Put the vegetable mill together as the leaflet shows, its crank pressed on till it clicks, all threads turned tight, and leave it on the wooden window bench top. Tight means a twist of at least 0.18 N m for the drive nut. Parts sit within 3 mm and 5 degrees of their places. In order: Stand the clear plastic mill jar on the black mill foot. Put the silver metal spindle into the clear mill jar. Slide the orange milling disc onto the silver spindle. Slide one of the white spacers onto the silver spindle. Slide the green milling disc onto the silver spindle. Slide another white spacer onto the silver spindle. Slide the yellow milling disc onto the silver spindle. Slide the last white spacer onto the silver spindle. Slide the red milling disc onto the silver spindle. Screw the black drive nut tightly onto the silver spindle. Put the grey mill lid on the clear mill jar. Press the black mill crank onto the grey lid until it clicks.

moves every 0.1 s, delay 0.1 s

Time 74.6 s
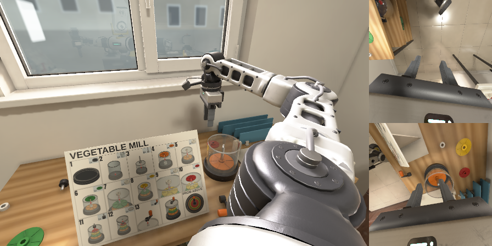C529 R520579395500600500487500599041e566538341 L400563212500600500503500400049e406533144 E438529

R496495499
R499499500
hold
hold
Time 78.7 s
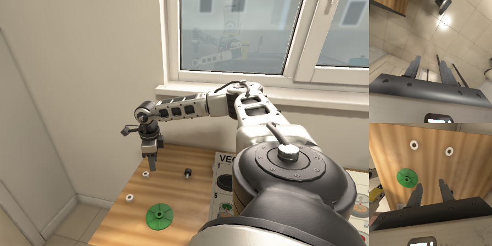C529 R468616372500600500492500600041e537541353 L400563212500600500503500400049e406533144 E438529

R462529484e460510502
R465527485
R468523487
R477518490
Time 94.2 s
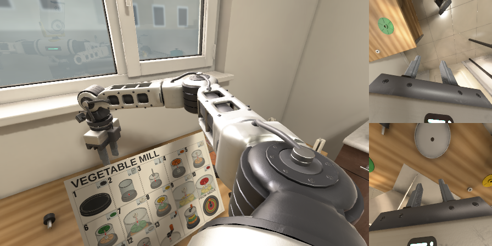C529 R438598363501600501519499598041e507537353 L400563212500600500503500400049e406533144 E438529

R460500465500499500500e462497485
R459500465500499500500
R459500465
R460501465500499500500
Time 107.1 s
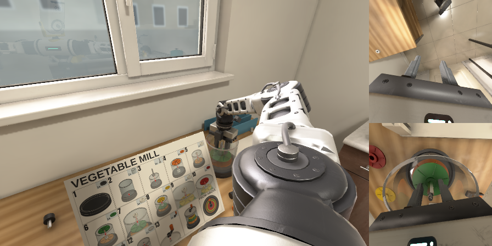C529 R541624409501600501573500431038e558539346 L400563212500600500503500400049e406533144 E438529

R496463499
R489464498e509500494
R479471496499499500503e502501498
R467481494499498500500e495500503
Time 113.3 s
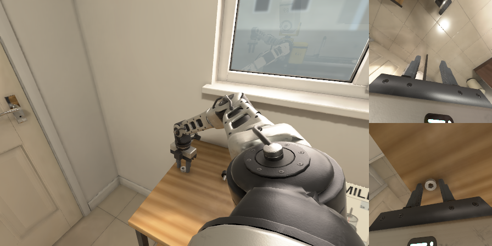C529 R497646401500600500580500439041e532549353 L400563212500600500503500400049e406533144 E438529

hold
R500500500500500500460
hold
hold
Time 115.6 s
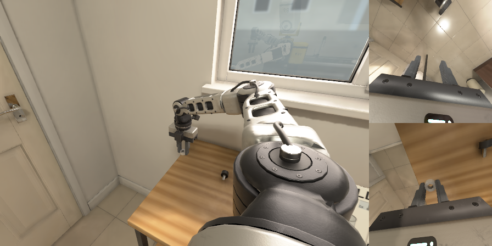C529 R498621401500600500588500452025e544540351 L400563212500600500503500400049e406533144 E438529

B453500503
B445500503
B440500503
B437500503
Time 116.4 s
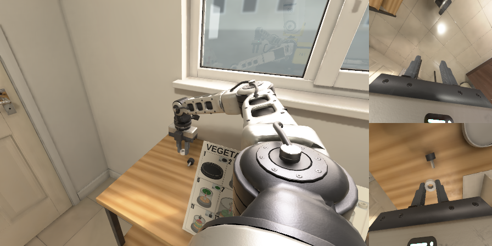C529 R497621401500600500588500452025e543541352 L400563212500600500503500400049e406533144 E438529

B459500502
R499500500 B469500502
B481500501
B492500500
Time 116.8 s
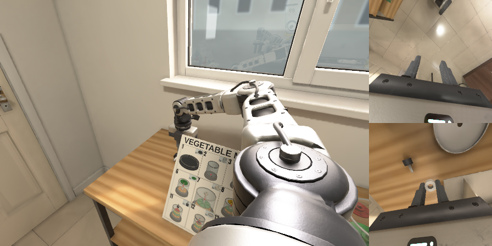C529 R497621401500600500588500452025e543541352 L400563212500600500503500400049e405533145 E438529

B493500497
B485500492
B472501486
B460501481
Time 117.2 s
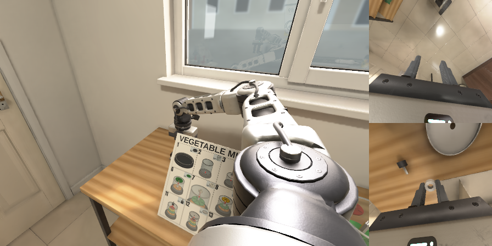C529 R498621401501600500588499452025e544540351 L400563212500600500503500400049e407533144 E438529

B450501477
B443501473
R502500500 B439501470
L501500500 B436502469
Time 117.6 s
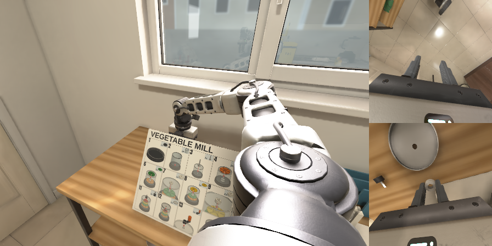C529 R498621401501600500588499452025e544540351 L400563212500600500503500400049e406533144 E438529

B435502469
L500500500 B436502469
B439502470
R499500500 B444502473
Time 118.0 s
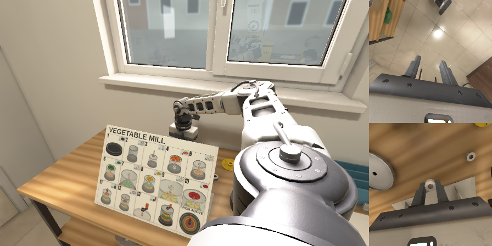C529 R498621401500600500588500452025e544540352 L400563212500600500503500400049e405533145 E438529

B451501477
B460500481
B469500485
R498501500 L498501500 B480500490
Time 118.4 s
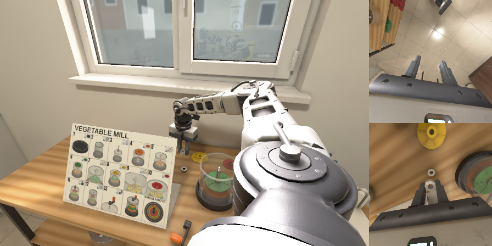C529 R498621401500600500588500452025e546541351 L400563212500600500503500400049e406533145 E438529

R498500500
hold
hold
hold
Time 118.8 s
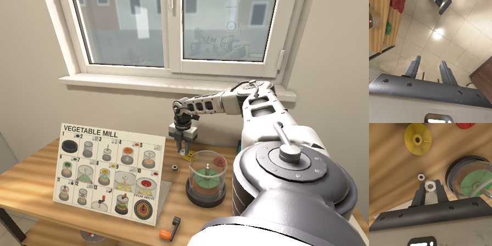C529 R497621401500600500588500452025e543541352 L400563212500600500503500400049e405533144 E438529

L502499499
hold
hold
R503491495
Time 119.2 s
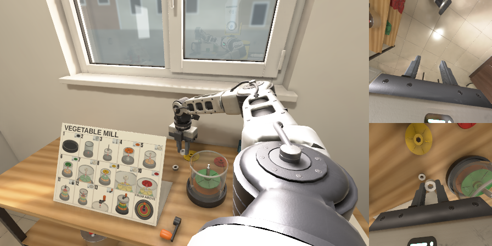C529 R497621401500600500588500452025e544540352 L400563212500600500503500400049e406533144 E438529

R506480489
R510470484
R512465480
R515467474
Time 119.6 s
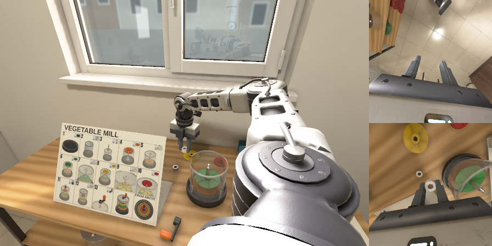C529 R500613397500600501588500452025e551539349 L400563212500600500503500400049e406533144 E438529

R518474468
R522485463
R523495460
R523503460499501500500e531501476
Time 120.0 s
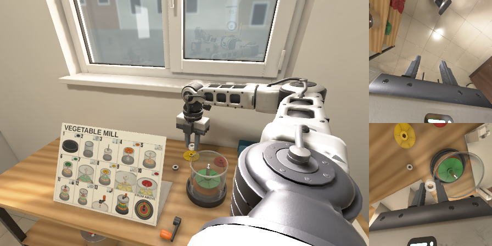C529 R508602383500600501588500452025e566538341 L400563212500600500503500400049e406533144 E438529

R521507464e526501478
R516508472e519500483
R510507482e511499489
R505504491e505500495
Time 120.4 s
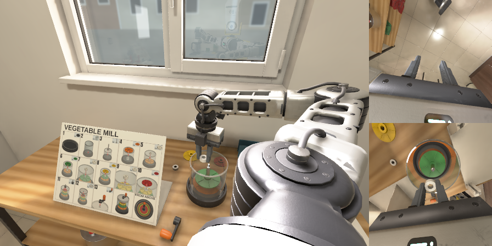C529 R516603369500600500587500451025e577537331 L400562212500600500503500400049e406533144 E438529

R502501497e501500499
Re500500500
hold
R500501501
R504502507
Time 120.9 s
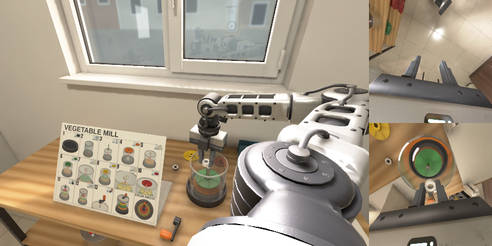C529 R518604366500600500587500451025e578537329 L400563212500600500503500400049e406533144 E438529

R507504513
R508509515500501499500
R507514514
R505517509
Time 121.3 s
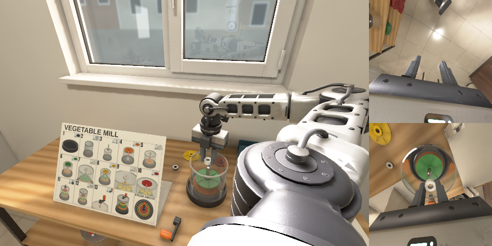C529 R520607370501600500587499451025e578537330 L400563212500600500503500400049e406533144 E438529

R502517504
R501515500
R500512500e499503502
R500509500
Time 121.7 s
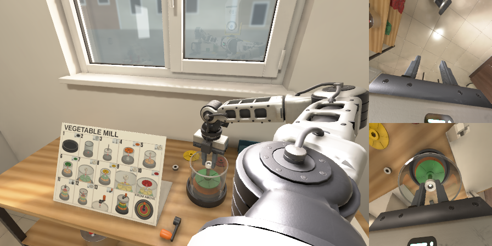C529 R521614373501600500587499450025e576537332 L400563212500600500503500400049e406533144 E438529

R499506500
R500504500
R500502500
R500501500
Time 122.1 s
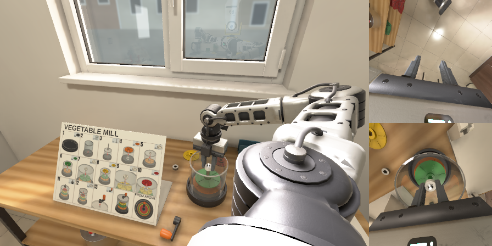C529 R521616373501600500587499450025e576537332 L400562212500600500503500400049e406533144 E438529

hold
hold
R500505500
R500511500
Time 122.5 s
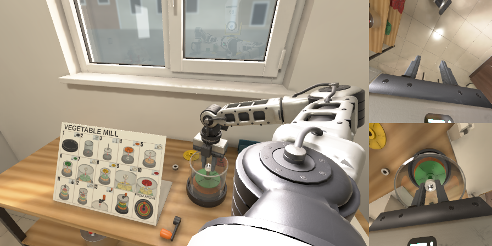C529 R521617373501600500587499450025e575537332 L400562212500600500503500400049e406533144 E438529

R500516500
R500518500
R500516500
R500511500
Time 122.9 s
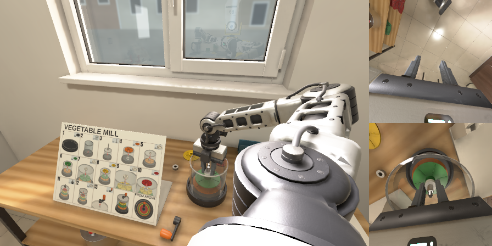C529 R521624373501600500587499450025e574537334 L400562212500600500503500400049e406533144 E438529

R500506500
hold
hold
R501501500500500500513
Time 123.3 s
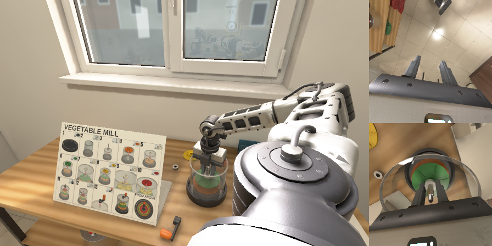C529 R521626373501600500587499450025e572537335 L400562212500600500503500400049e406533144 E438529

hold
R500500500
hold
R500498500
R500490500
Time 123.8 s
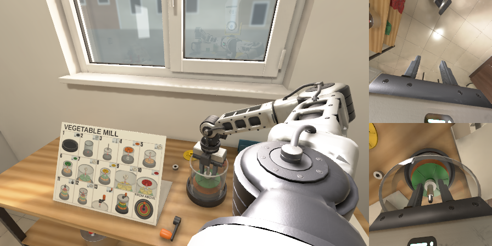C529 R521626373501600500587499450038e572537335 L400562212500600500503500400049e406533144 E438529

R500480500
R499470500e510502491
R499464502500499500503
R498463510502497500500
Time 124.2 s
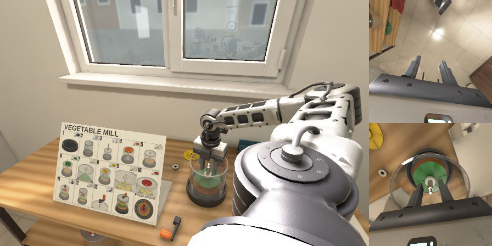C529 R521618373501600500587499450038e575537333 L400562212500600500503500400049e406533144 E438529

R496466519503494499500
R492473532505491497500
R489480542508487497500
R489492546510485497500
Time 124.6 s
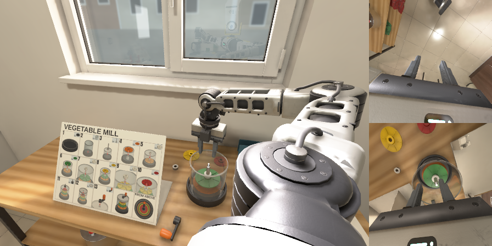C529 R519603381503600505591500458041e574536334 L400562212500600500503500400049e406533145 E438529

R490504545510484497500
R490519543511484497500
R490531539512484498500
R490539536512483499500
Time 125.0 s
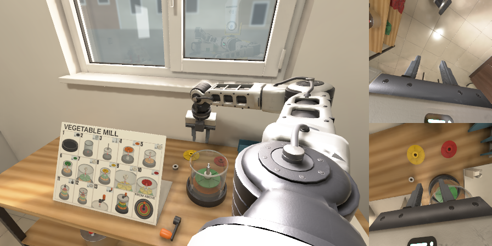C529 R515604400504598520598500480041e565537341 L400562212500600500503500400049e406533144 E438529

R491543534511483500500
R492543531511485501500
R493539527510486501500e476506512
R495529521508489500500e479505509
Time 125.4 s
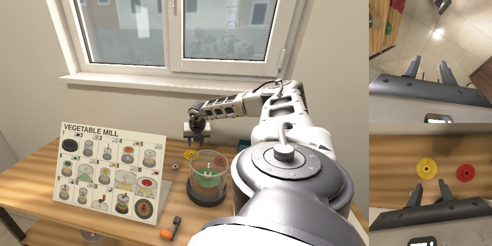C529 R511622415498593536600501504041e556539347 L400562212500600500503500400049e406533144 E438529

R496520514506493500500e485504506
R498511507e492503503
R499503502501499501500e498500501
hold
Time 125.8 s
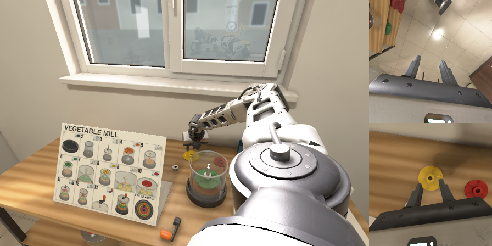C529 R509632422493590543599500516041e548542350 L400563212500600500503500400049e406533144 E438529

hold
R499508503
R498516507500499500500
R497522509
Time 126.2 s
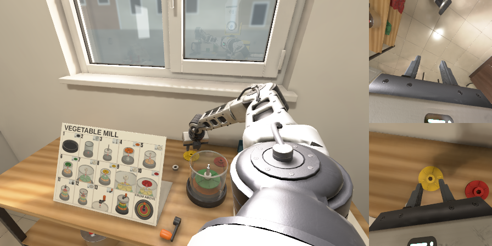C529 R509633422493590543599500516041e547542350 L400563212500600500503500400049e406533144 E438529

R498523510
R498519508
R499512506
R500506503
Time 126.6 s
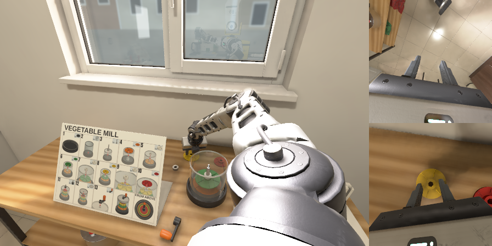C529 R508642426492590543599500517041e538548352 L400563212500600500503500400049e406533144 E438529

R500503502
hold
hold
hold
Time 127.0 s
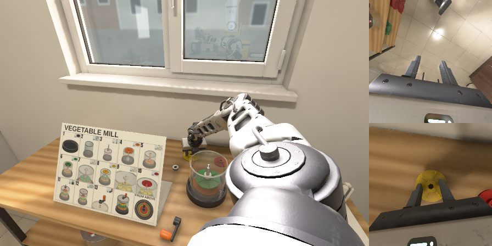C529 R508644427492590543599500517041e536550352 L400563212500600500503500400049e406533144 E438529

R500500500500500500460
hold
hold
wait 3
R500493496
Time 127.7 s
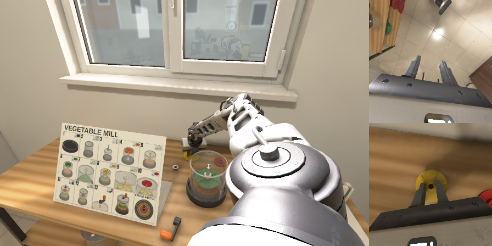C529 R508644427492590543599500517025e536550352 L400563212500600500503500400049e406533144 E438529

R501485492
R503478490500498500500
R503474488500495500500
R503473487500489500500
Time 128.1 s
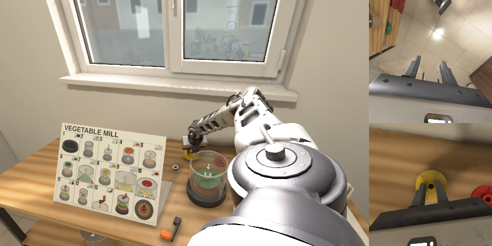C529 R508638424492590543598500518025e542545352 L400563212500600500503500400049e406533144 E438529

R503473487499483500500
R503474488499476500500
R504476488500470500500
R504477488500468500500
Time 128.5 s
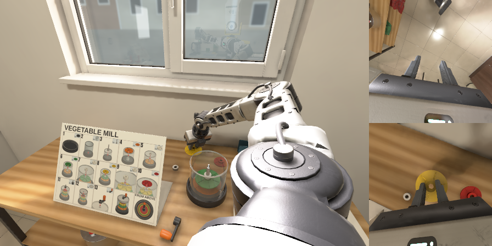C529 R509628420484590541593500537025e555540347 L400563212500600500503500400049e406533144 E438529

R504477488500467500500
R504476488500466500500e516502490 Le499500500
R506477488500466500500
R505477487500466500500
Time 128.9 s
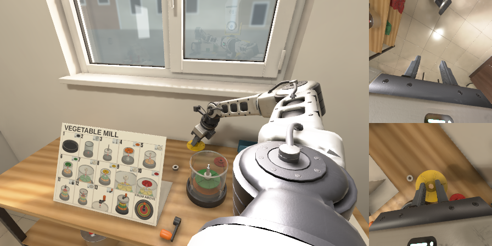C529 R511618414467590529566500576025e564538342 L400563212500600500503500400049e406533144 E438529

R506477487500467500500
R506477487500467500500
R507478487500467500500
R508481485500466500500
